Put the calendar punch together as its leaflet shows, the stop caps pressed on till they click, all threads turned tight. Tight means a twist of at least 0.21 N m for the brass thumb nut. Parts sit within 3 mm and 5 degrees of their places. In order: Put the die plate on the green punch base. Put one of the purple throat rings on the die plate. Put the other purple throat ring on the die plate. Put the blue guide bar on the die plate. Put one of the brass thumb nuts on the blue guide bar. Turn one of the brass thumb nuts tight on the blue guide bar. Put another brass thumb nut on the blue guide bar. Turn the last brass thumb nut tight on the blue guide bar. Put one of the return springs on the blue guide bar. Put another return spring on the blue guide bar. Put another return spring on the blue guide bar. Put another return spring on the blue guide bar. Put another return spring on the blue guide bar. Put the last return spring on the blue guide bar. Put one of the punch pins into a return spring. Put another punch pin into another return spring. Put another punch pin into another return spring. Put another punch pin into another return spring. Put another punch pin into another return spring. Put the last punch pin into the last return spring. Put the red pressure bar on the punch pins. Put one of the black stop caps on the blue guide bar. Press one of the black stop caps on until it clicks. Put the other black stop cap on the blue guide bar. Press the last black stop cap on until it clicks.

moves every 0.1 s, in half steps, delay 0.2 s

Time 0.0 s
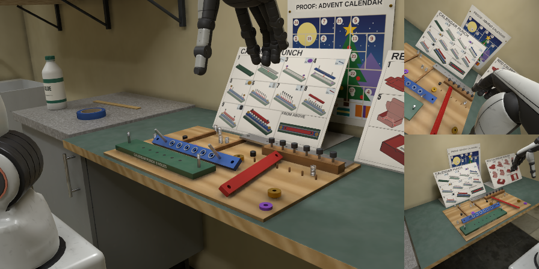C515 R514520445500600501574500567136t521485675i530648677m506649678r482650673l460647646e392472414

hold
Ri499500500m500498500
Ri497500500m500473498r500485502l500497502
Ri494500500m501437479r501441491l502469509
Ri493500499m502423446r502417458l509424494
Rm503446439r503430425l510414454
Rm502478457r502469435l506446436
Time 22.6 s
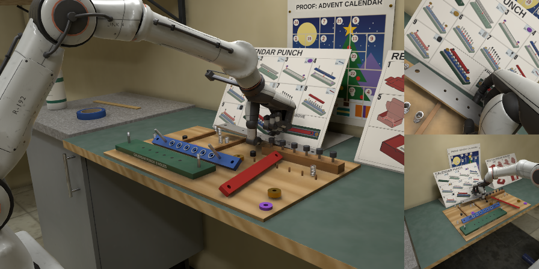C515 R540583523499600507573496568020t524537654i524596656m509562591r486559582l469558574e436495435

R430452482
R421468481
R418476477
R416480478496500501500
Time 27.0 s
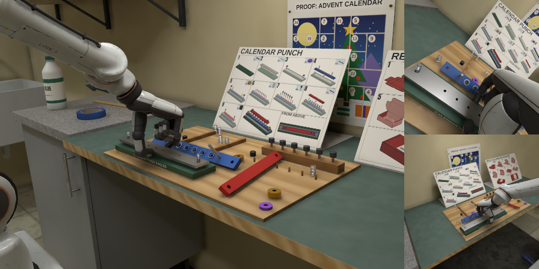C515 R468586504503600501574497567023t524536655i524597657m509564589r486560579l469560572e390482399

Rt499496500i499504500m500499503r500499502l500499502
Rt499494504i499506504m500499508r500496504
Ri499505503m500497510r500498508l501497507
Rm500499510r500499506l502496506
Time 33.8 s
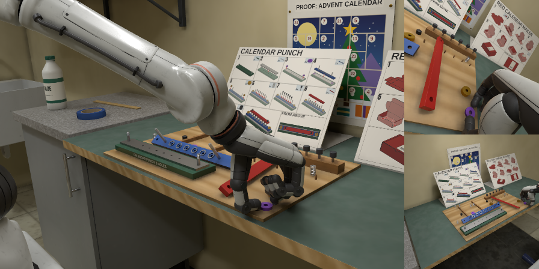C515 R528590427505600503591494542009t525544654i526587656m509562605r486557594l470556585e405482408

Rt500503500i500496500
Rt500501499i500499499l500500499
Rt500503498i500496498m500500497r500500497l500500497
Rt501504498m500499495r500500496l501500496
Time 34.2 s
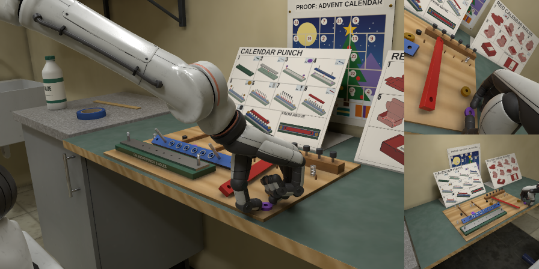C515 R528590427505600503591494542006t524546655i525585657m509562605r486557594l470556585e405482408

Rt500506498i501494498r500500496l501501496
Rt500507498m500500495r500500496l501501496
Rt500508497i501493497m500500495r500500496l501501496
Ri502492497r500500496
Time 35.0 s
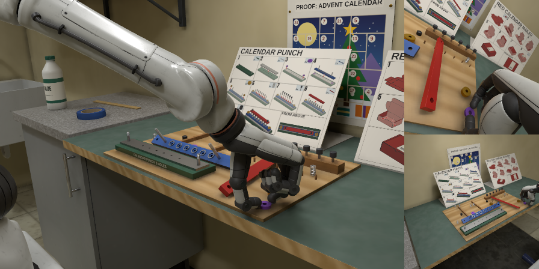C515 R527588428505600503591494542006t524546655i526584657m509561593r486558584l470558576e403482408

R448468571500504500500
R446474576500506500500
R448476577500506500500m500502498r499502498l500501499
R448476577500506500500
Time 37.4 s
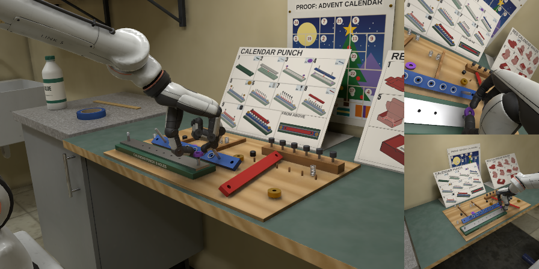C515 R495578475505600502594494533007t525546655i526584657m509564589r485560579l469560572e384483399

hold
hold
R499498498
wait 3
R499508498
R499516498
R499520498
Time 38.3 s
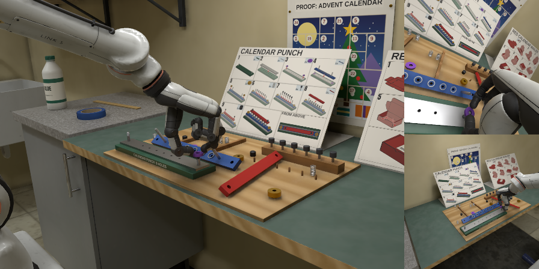C515 R495579474505600502594494533007t525546655i526584657m509564589r485560579l469560572e384483399

R499518498
R499522498
R500518500
hold
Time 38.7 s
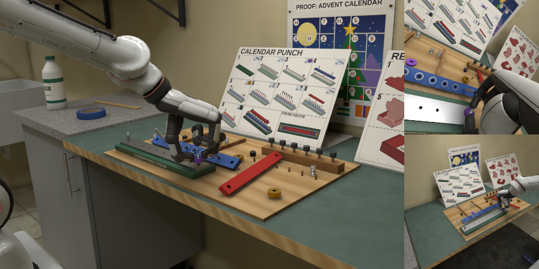C515 R495583474505600502594494533007t525546655i526584657m509564589r485560579l469560572e385483400

R499502498
hold
hold
Rt501506498i501494497
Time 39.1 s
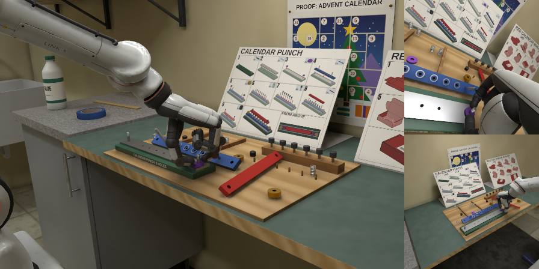C515 R495584474505600502594494533007t525546655i526584657m509564589r485560579l469560572e385483400

Rt500502499i500498499
Rt500499500i500501500
Rt500498500
Rt500497500i500502500
Rt500497500i500503500
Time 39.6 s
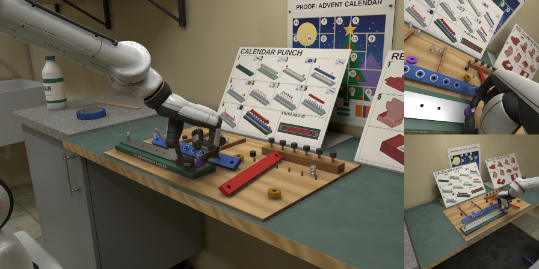C515 R495584474505600502594494533008t525545655i526585657m509564589r485560579l469560572e385483400

Rt500495500i499507500m500499503r500499502l500499502
Ri499507500m500499508r501496504l500500504
Rm500499508r500498508l501498505
Rm499500509r500499506l502497508
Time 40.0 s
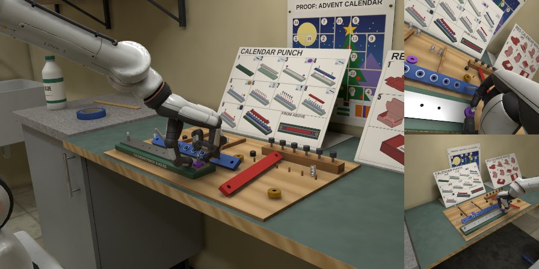C515 R495584474505600502594494533015t525541655i525590657m509563591r485559581l468559573e385483400

Rt499500500m499499508r500500505
Rm500499507r500500503l500500502
Rt500501500r500500503l500500503
Rm500500502r500500503
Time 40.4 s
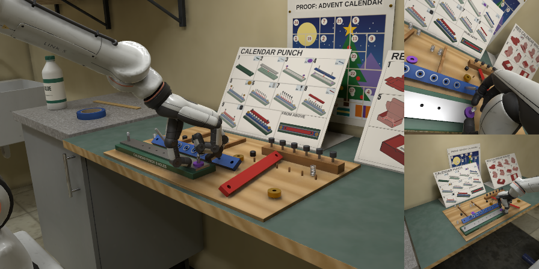C515 R495584474505600502594494533017t524539655i525593657m509562603r486557589l470556582e385483400

Rr500500503
Rr500500503l501499501
hold
R500494500500498500500t500498500i499502500
R500472500500492500500
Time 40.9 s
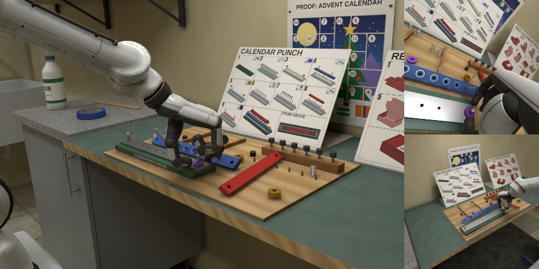C515 R495584474505600502594494533017t524540655i525593657m509562605r486557593l470556584e385483400

R500450500500484500500
R500440506500476500500
R499444515500468500500i500500499
R497456528500464500500
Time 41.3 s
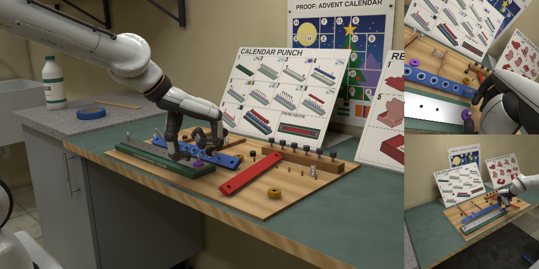C515 R495577475505600503591494541019t524538655i524595657m509562605r486557594l470555584e382484399

R497470539501464502500
R497486546501464502500
R497496546503464501500
R496502544503462501500
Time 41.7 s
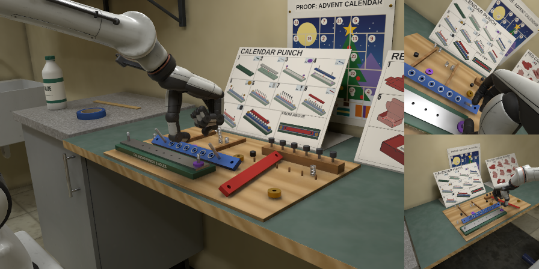C515 R494569480505600503579494561020t524538655i524595656m509562605r486557594l470555584e383483400

R497506541503464501500
R497512539503464501500
R497514539503464501500
R497512539503464501500
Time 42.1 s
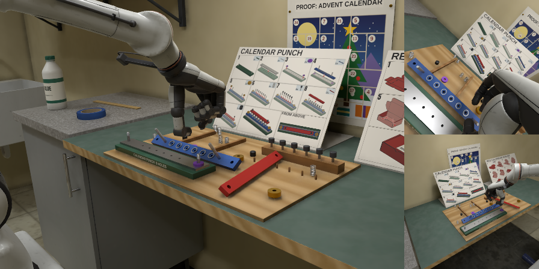C515 R493569490504600504559494581020t524538655i524595656m509562605r486557594l470555584e391482405

R497512539503464501500
R496514537501464502500
R494514538501464502500
R495514540503464503500
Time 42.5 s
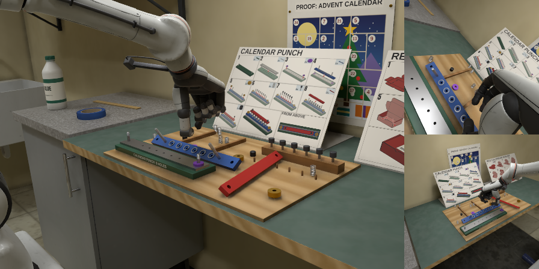C515 R493572500503600505531494595020t524538655i524595656m509562605r486557594l470555584e403482412

R497514541503464501500
R497514541501464502500
R495514542501464502500
R495516542501464502500
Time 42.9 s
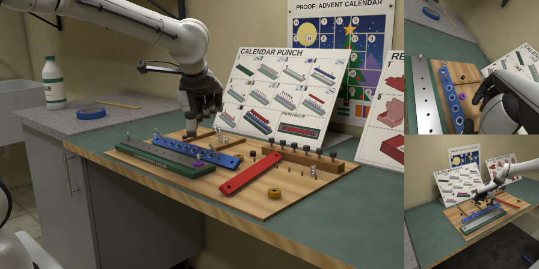C515 R492575510501600506503494600020t524538655i524595656m509562605r486557594l470555584e414484420

R495518546501464502500
R494520549503466501500
R494526551502466499500
R495534542500470500500
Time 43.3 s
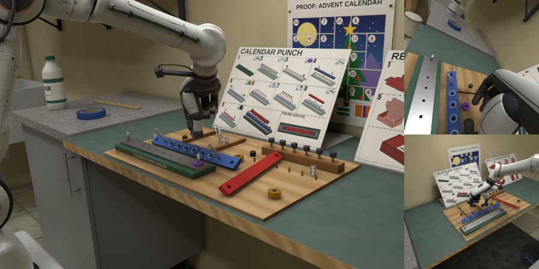C515 R491578520498600505475494597020t524538655i524595656m509562605r486557594l470555584e425489429

R497540528501478502500
R498528513503488501500
hold
hold
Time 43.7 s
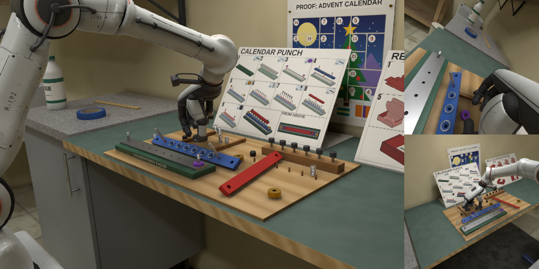C515 R490586528497600505456494590020t524538655i524595656m509562605r486557594l470555584e433495437

hold
R499498498500500500500
hold
R499502498
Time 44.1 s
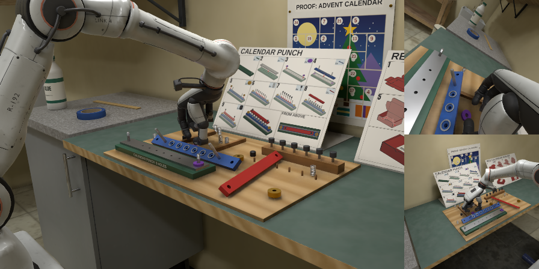C515 R490587529497600505455494589020t524538655i524595656m509562605r486557594l470555584e433495437

R501510496
R501516496
R499516498
R499510498
R499504498
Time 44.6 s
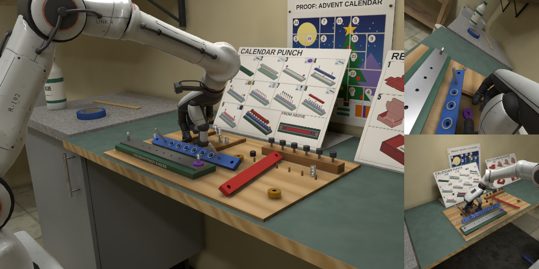C515 R490589528497600505455494589020t524538655i524595656m509562605r486557594l470555584e434495437

hold
hold
Rt500501500i500499500
Rt500505500i500495500
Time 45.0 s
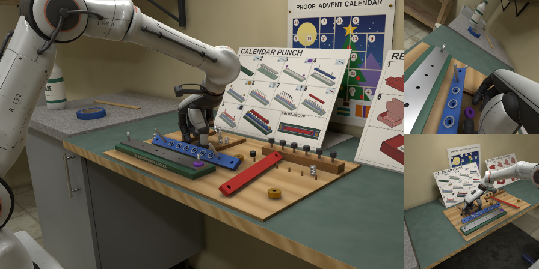C515 R490590528497600505455494589020t524538655i524595656m509562605r486557594l470555584e434495437

hold
Rt500504500i501495500
Ri501495500
Rt500501500i501495500
Rt500502500i500495500
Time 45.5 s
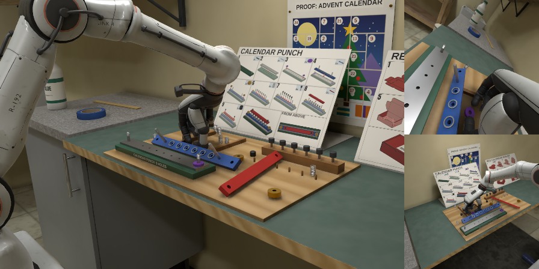C515 R490590528497600506455494589011t524543655i525590657m509562605r486557594l470555584e434495437

Rt500503500i500495500
Rt500504500i500495500
Rt500500499i500498500
Rt500501498i500498498m500500499r500500499
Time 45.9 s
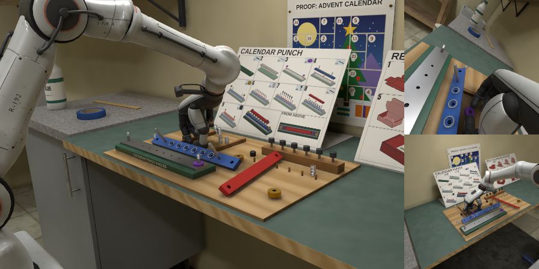C515 R490590528497600505455494589007t524545655i525585657m509562605r486557594l470555584e434495437

Rt501503498i501496497m500500496r500501496l500501497
Rt501504499i501496498m500500495r500500496l501500496
Rm500500495r500500496l501500496
Rt501505499i501495499m500500495r500500496l501501496
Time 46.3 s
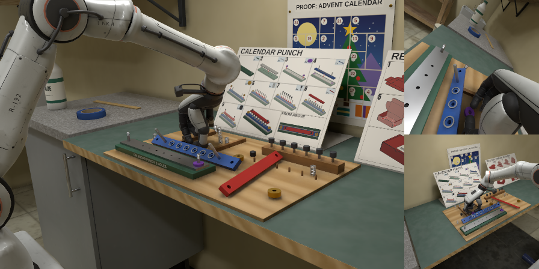C515 R490590528497600505455494589007t524545654i526584656m509562603r486557591l470556583e434495437

Rt501506498i501495498m500500496r500500496l500501497
Rt501507498i501494498m500500496r500501496l500501497
Ri501493497m500500496r500501496l500501497
R497484499t501508497i501492497m500500496l500501497
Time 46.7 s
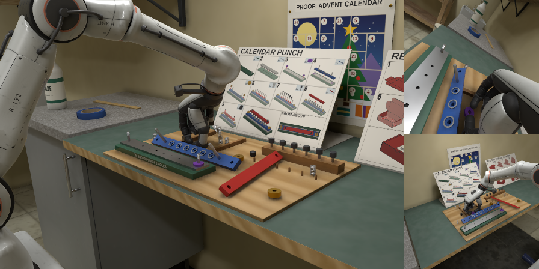C515 R490590528497600505455494589006t524545655i526584657m509562596r486557586l470557578e434495437

R495460498m500501496r499501497l500501497
R477440500
R453434504t501509497i501492496m500502498r500501497l500501498
R429440508
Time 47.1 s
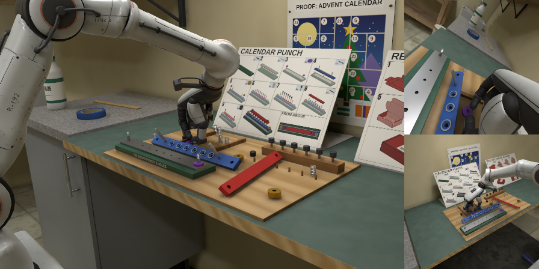C515 R488583528497600506455494589006t525546655i526583657m509563591r486558582l469558574e431493435

R417452510m500501499r500502498l500501499
R412462509
R410468508
R407470507
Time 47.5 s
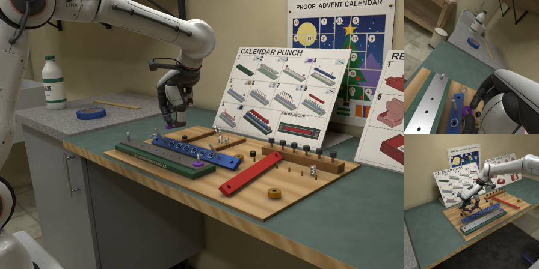C515 R471572531498600505455494589006t525546655i525583657m509564590r486560580l469559573e419487430

R408474508
R410490508
R416512508
R444530504
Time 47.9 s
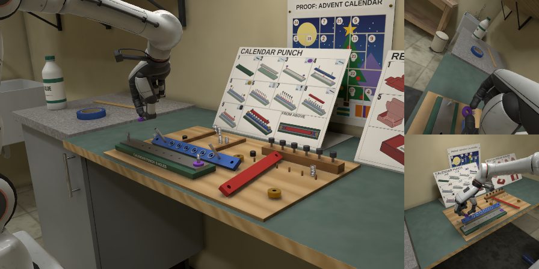C515 R453568532498600505455494589006t525546655i525583657m509564590r486560580l469559572e411484425

R477542500
R497532497
R499514498
R501500497
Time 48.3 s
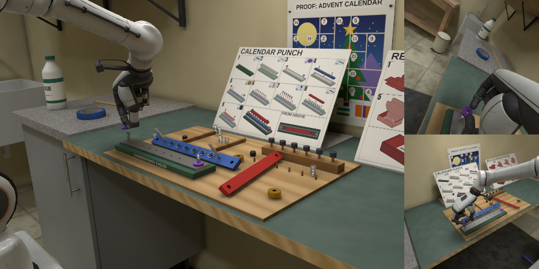C515 R443575533497600505455494589006t525546655i525583657m509564590r486560580l469559572e406483422

hold
hold
hold
R503498501496500506500
R507498502493500511500
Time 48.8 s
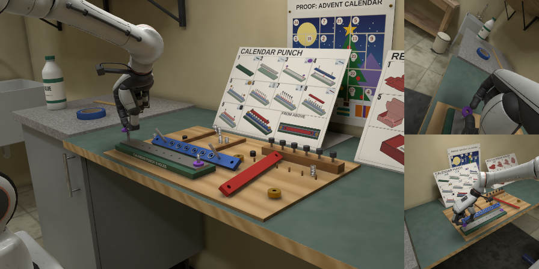C515 R443576533497600505455494589006t525546655i525583657m509564590r486560580l469559572e407483422

R510500503492500513500
R509500501492500513500
R504500501494500508500
hold
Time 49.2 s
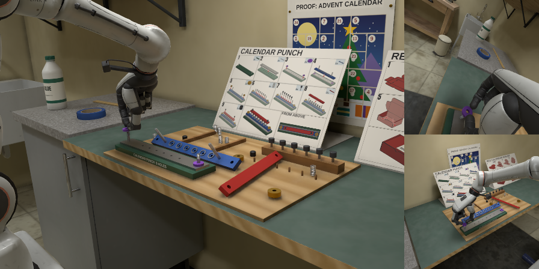C515 R444576534491600501456495589006t525546655i525583657m509564590r486560580l469559572e410485426

hold
hold
hold
hold
R499506498
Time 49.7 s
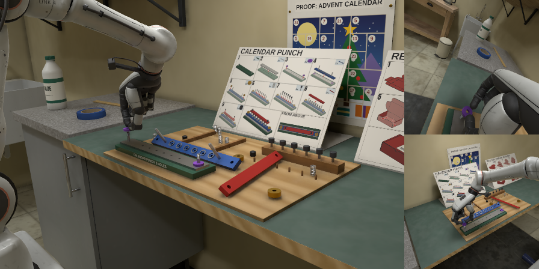C515 R444576534487599499456495590006t525546655i525583657m509564590r486560580l469559572e412485428

R499514496
hold
hold
hold
hold
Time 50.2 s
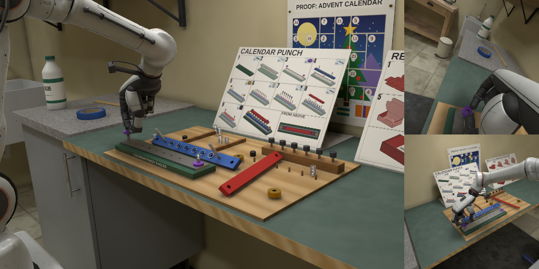C515 R444578534487599499456495590006t525546655i525583657m509564590r486560580l469559572e412485429

R499508498
R499516498
R499520498
R501516497
R501516497
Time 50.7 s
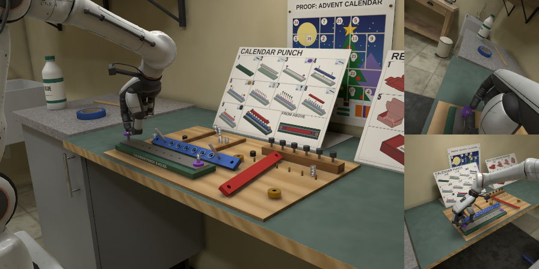C515 R444580534487599498456496590006t525546655i525583657m509564590r486560580l469559572e413486429

R499514498
R499508498
R499502498
hold
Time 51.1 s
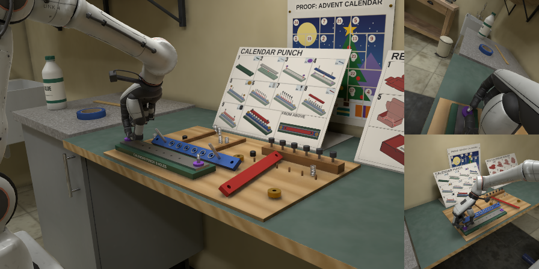C515 R444584534487599499456495590006t525546655i525583657m509564590r486560580l469559572e414486430

hold
Rt501504498i501496498
Rt501500500i500499500
Rt500499500i500501500
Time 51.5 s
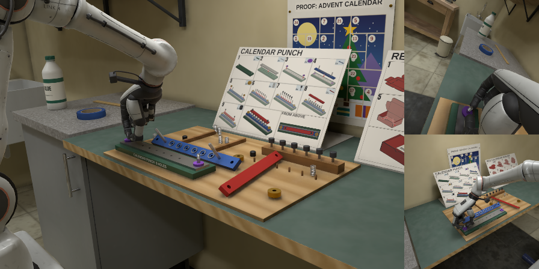C515 R444584534487599499456495590006t525546655i525583657m509564590r486560580l469559572e414486430

Rt500498500i500502500
Rt500497500i500503500
Rt499494500i499508500m500498506r500500504l501498503
Ri499509500m500499508r500498505l500498504
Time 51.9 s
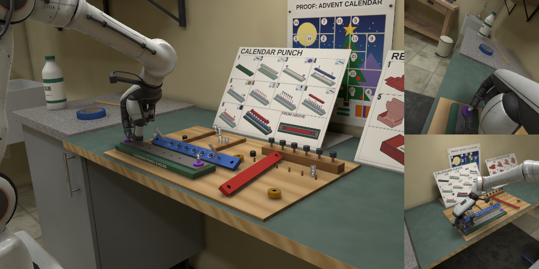C515 R444584534487599499456495590009t525544655i525585657m509564590r486560580l469559572e414486430

Rm500500508r500496506l501497508
Rm500500508r500498508l500499505
Rm500499507l501500503
Rt500501500m500499506r500501505l501500502
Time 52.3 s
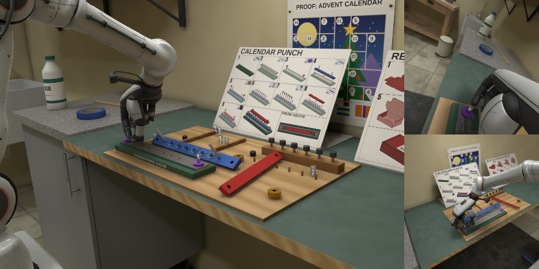C515 R444584534487599499456495590018t524539655i524593657m509563598r486557586l469556579e414486430

Ri500500499r500500503l501500502
Rr500500503l500500502
Rl500500502
hold
Rl501499502
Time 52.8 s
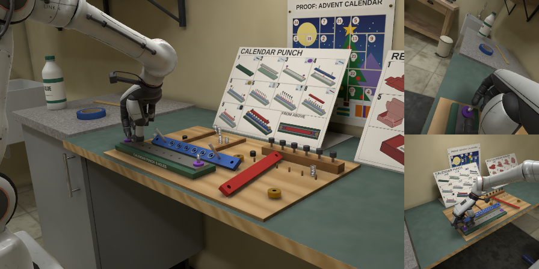C515 R444584534487599499456495590017t524540655i524594656m509562605r486557594l469556583e414486430

hold
R503488497502498499500t500504499i500496500
R509468495502496499500t500504498i500496499m500500499r500500499l500500499
R527452486503490497500t500501500i500499500m500500501r499500500l501500500
R552448478506482494500t500501499i500498499m499500500l501500500
R567452473508476493500t501507498i501492497m500500497r500500497l500501497
